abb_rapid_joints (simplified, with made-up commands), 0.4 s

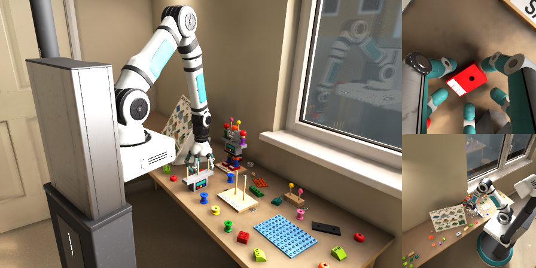R joints -6 40 125 1 15 131, 457 44 24, 0 0 -100, -58 -82 0, 65, tips 0 -40 147, 38 -12 147, 24 32 146, -24 33 147, -39 -13 146. Torso joints 686. Base. Camera -378 -687 619, 71 62 -35, 66 -75 1
MoveAbsJ [-6.1,40.2,125.0,0.7,14.7,130.7], v10, fine, tool0;
g_MoveTo 65.0;
Set_thumb [0.0,-40.5,146.8];
Set_index [38.4,-12.5,147.1];
Set_middle [24.0,32.4,146.3];
Set_ring [-23.8,33.1,146.8];
Set_little [-38.7,-12.8,146.3];
Set_torso [685.8];
Set_base [0.0,0.0,0.0];

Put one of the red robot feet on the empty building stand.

MoveAbsJ [-6.2,40.7,124.7,-0.1,14.7,131.4], v10, fine, tool0;
g_MoveTo 64.6;
Set_index [38.0,-12.7,147.1];
Set_middle [24.1,32.4,146.2];
Set_ring [-23.5,33.1,147.1];
Set_little [-38.9,-12.7,146.2];
